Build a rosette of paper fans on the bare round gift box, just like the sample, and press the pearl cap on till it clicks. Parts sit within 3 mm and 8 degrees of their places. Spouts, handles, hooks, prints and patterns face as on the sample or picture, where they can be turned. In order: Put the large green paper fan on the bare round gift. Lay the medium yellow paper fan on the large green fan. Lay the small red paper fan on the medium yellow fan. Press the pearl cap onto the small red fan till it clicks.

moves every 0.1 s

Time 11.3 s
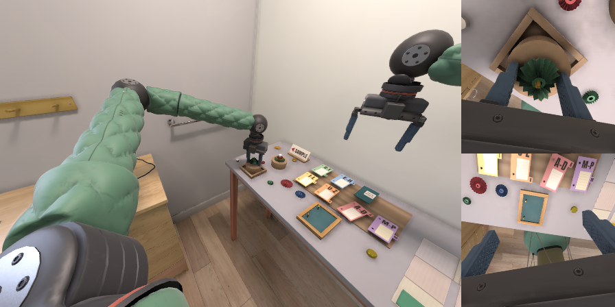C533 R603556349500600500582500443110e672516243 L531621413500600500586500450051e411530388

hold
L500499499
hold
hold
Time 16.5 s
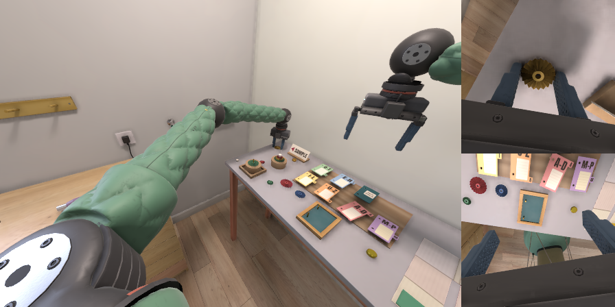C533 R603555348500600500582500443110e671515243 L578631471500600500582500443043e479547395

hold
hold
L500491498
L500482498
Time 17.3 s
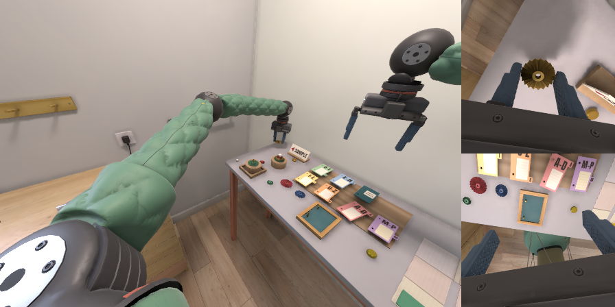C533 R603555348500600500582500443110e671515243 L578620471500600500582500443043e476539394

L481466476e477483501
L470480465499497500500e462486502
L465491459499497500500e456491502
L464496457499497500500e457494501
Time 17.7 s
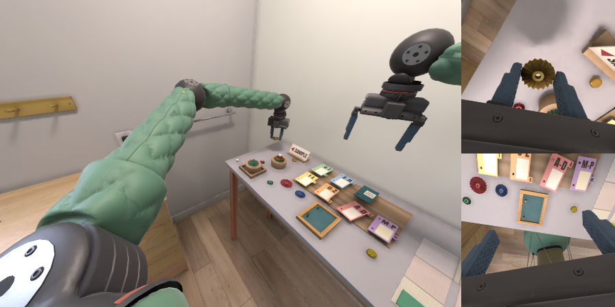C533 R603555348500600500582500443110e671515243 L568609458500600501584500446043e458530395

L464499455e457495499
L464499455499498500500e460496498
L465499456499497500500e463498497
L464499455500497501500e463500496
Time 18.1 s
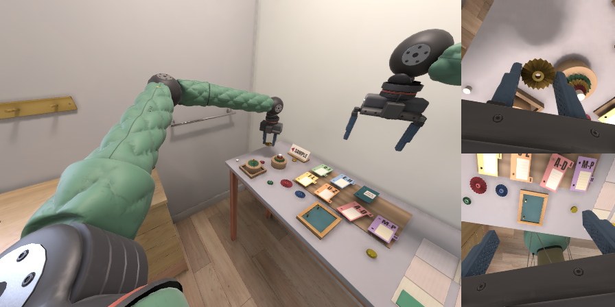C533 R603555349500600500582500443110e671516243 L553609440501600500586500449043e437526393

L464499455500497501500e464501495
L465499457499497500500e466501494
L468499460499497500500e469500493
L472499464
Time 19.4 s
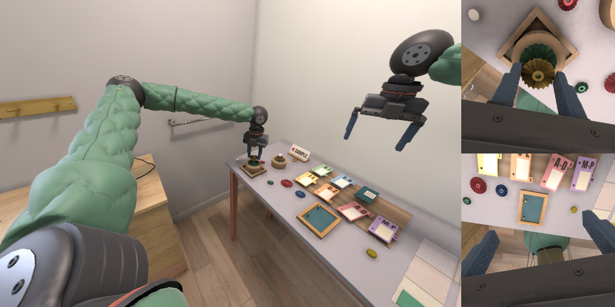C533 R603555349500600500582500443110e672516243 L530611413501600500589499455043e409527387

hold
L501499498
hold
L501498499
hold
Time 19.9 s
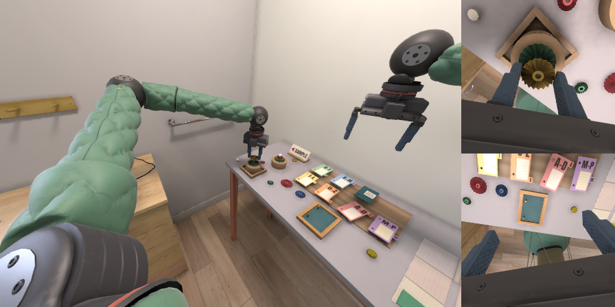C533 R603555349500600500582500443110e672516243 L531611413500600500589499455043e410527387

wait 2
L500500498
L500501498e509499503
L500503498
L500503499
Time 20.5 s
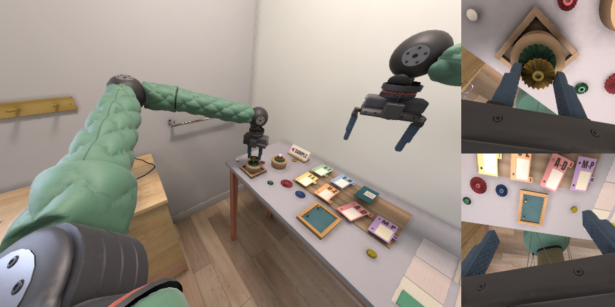C533 R603556349500600500582500443110e672516243 L531613412501600500589499455043e410526387

L500504499
L500503499
L500503498
L500503498
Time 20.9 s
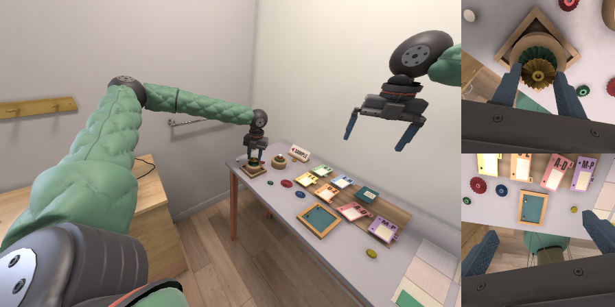C533 R603556349500600500582500443110e672516243 L531615412500600500589499455043e410527387

L500504498
L500504499
L500504499
L501503499
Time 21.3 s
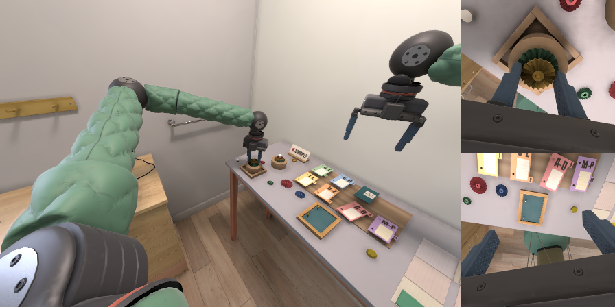C533 R603556349500600500582500443110e672516243 L531617413500600500589499455043e410528388

L501503498
L500503498
hold
L500499499
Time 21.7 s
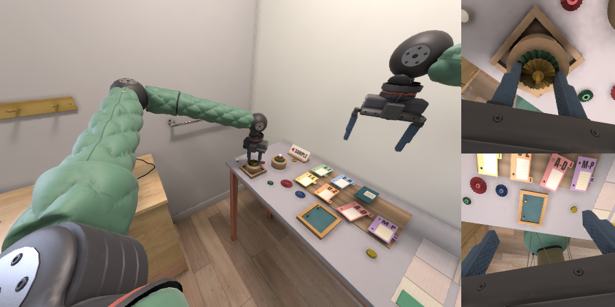C533 R603556349500600500582500443110e672516243 L531619412500600500589499455043e411529388

hold
hold
L500498499501500500510
hold
hold
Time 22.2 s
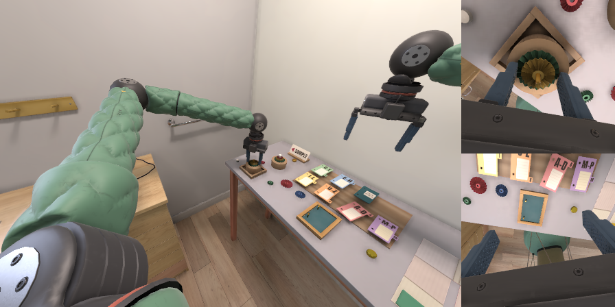C533 R603556349500600500582500443110e672516243 L531619413501600500589500455053e411529388

hold
hold
hold
L501488499
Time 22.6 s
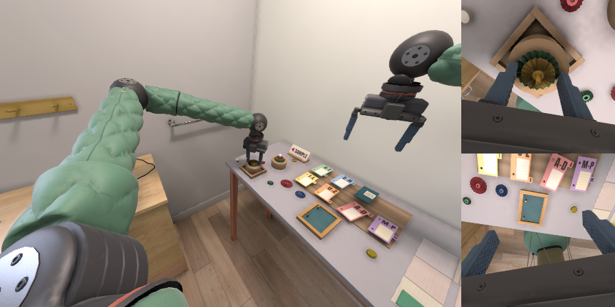C533 R603556349500600500582500443110e672516243 L531619412501600500589500455053e411529388

L503477502500501500491
L514473513500503500500e521490504
L525481526500506501484e536493509
L533494535500507501500e548500513
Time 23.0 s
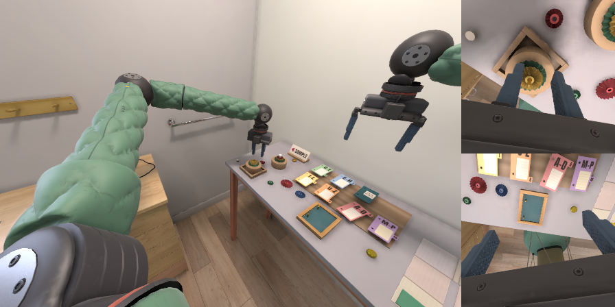C533 R604556349500600500582500443110e672516244 L538610421500600500587500450037e416525389

L534508536500507500500e548507513
L524523526500506500500e538513511
L513532513501505500500e527518509
L503530504e517518507
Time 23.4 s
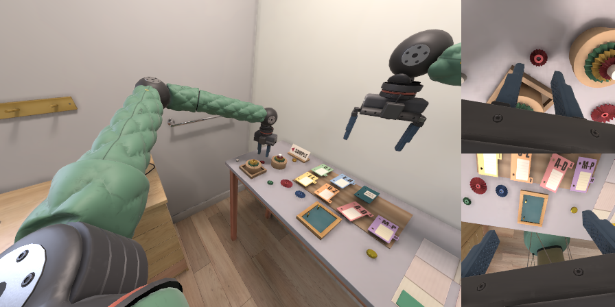C533 R603556349500600500582500443110e671516243 L546620430500600500582500443037e429528392

L501524499e512515505
L500511499e511510504
L501504498e510507503
L501499499e508504502
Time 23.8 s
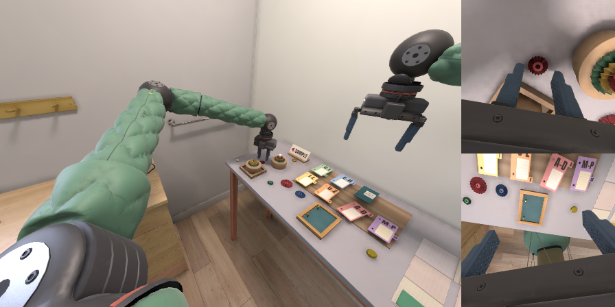C533 R603556349500600500582500443110e672516243 L546625430500600500582500443037e430532393

hold
L500499499
L500503499
L500508499
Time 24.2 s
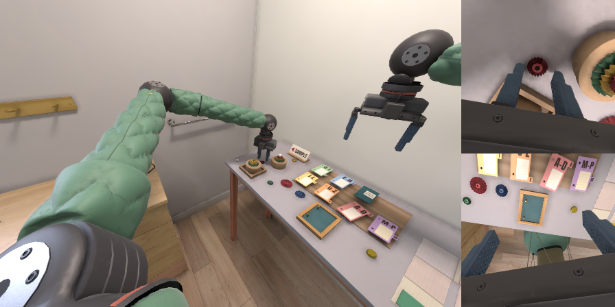C533 R603556349500600500582500443110e671516243 L546627430500600500582500443037e430532394

L500511499
L500510499
L500508498
L500505498
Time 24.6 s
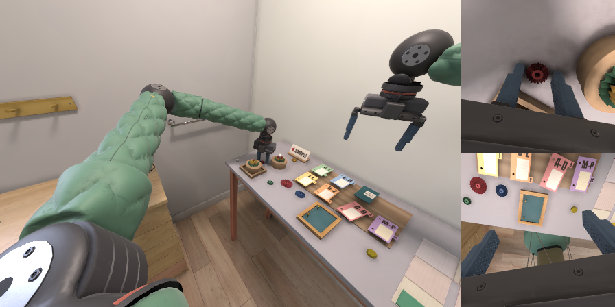C533 R603556349500600500582500443110e671516243 L546631430500600500582500443037e431534394

L500502498
hold
L500498499500500500497
L500498499
hold
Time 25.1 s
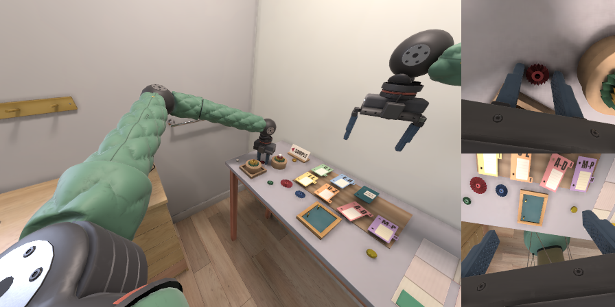C533 R603556349500600500582500443110e671516243 L546632430500600500582500443034e431535394

L500498499500500500497
L500498499
L500498499500500500497
hold
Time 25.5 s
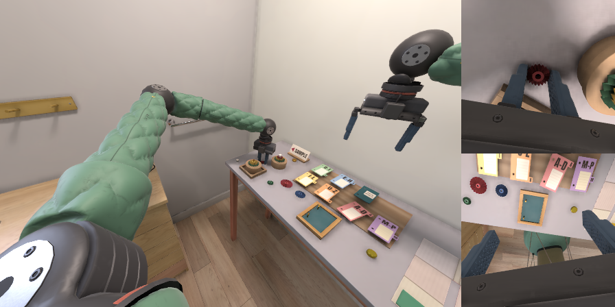C533 R603556349500600500582500443110e671516243 L546632430500600500582500443029e431535394

L500498498500500500497
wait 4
L500490499
L500481499e506495500
L500470499e505490499
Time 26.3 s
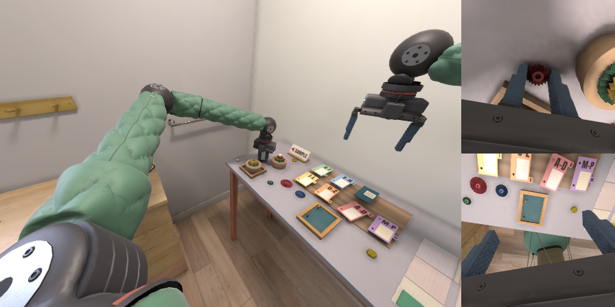C533 R603556349500600500582500443110e671516243 L546630430500600500582500443028e431533394

L499463497e502488498
L494456492500498500500e494486496
L487456484500497500500e486486494
L478468474500496500500e477491493
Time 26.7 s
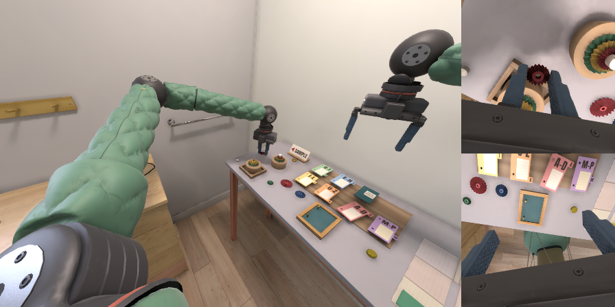C533 R603556349500600500582500443110e671516243 L544613427500600500583500445028e425526391

L471483467500496500500e473497493
L472496468500497500500e475502494
L477500473500498500500e482502495
L485505481e491504498
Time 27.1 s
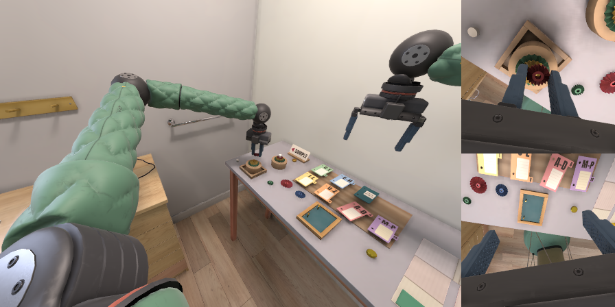C533 R603556349500600500582500443110e672516244 L534610416501600501586500448028e412525388

L492506488499499501500e498506501
L496505494
hold
hold
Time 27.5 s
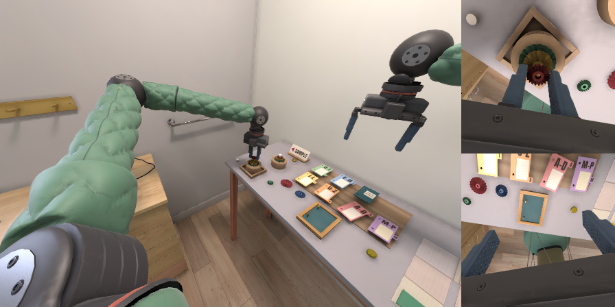C533 R603556349500600500582500443110e672516243 L531612412500600500586500449028e410526387

hold
hold
L501499498
L501501499
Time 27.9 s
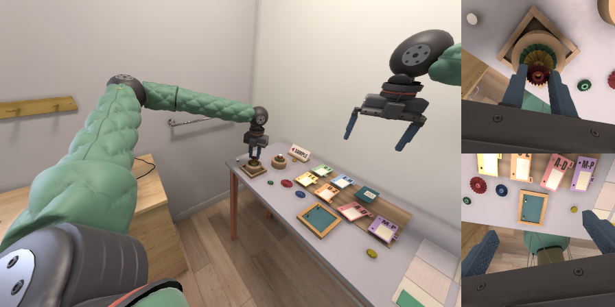C533 R603555349500600500582500443110e672516243 L531612412500600500586500449028e410526387

L500503499
L500504499
L500504498
L500503498
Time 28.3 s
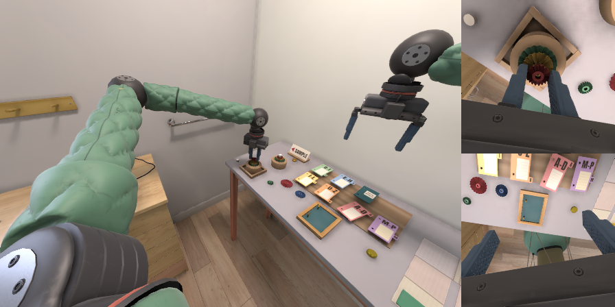C533 R603556349500600500582500443110e672516243 L531614412500600500586500449028e410527387

L500503499
L500504499
L500505499
L500504498
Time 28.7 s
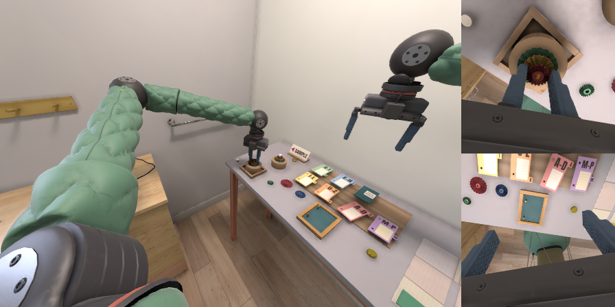C533 R603555349500600500582500443110e672516243 L531616413500600500586500449028e411528388

hold
hold
hold
L500498499501500500510
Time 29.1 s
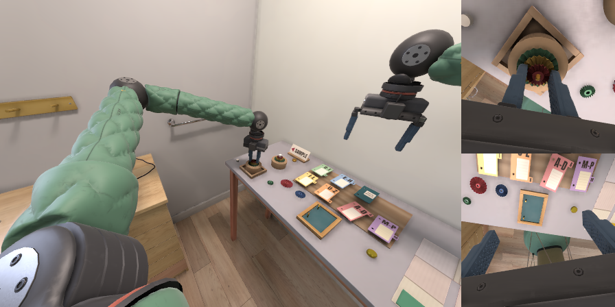C533 R603555349500600500582500443110e672516243 L531617412500600500586500449028e411528388

hold
hold
hold
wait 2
L500489499
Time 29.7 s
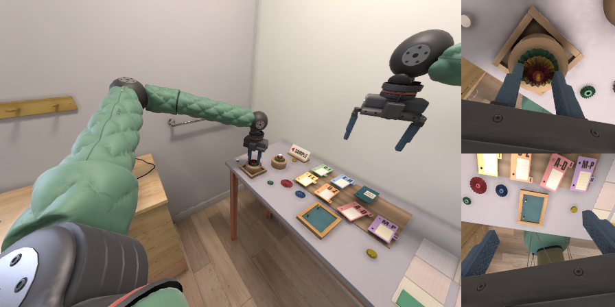C533 R603555349500600500582500443110e672516243 L531617412500600500586500449038e411528388

L497480501500500500495e501493499
L488478511500501500500
L477484522500502500491
L469490532500503500500
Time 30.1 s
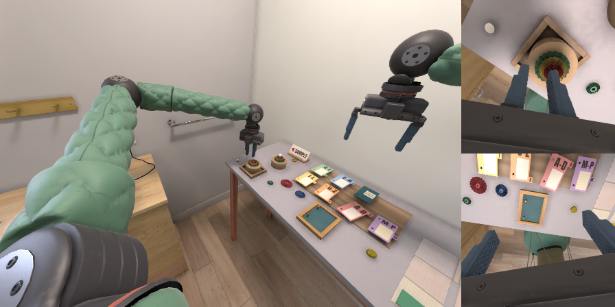C533 R603556349500600500582500443110e672516244 L524610419500600500585500448025e406527386

L465497536500503500500e484509496
L467508534500503500500e490510498
L471517530500503500500e492511499
L482526518
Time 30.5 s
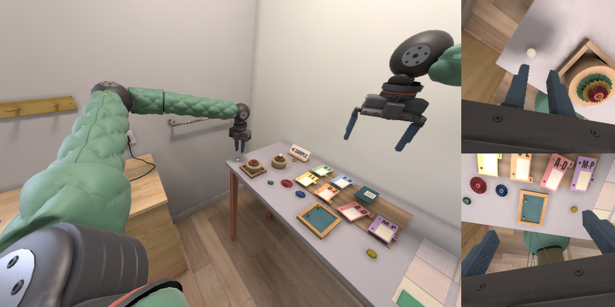C533 R604556349500600500582500443110e672516243 L513613431500600499583499444025e398531383

L492529508501502500500
L498526501
L499520499
L500509498
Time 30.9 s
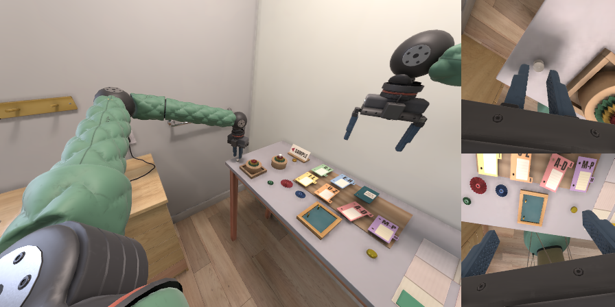C533 R604556349500600500582500443110e672516243 L510625434500600500582500443025e398535384

hold
hold
hold
L501503499
L501509499e511501505
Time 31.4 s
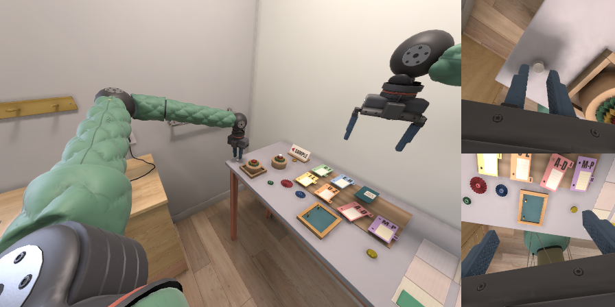C533 R604556349500600500582500443110e672516243 L511626434501600500582500443025e398536385

L500511499
L500509499
L500507499
L500505498
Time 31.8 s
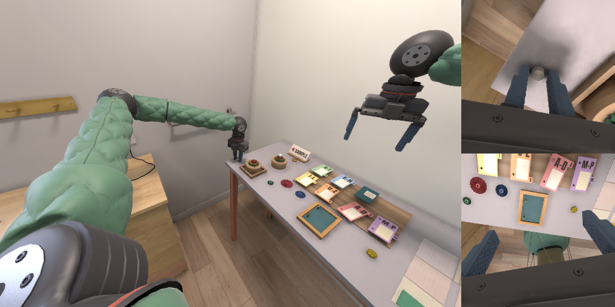C533 R603556349500600500582500443110e672516243 L511631434500600500582500443025e399537385

hold
hold
L500498499
L500498499500500500475
hold
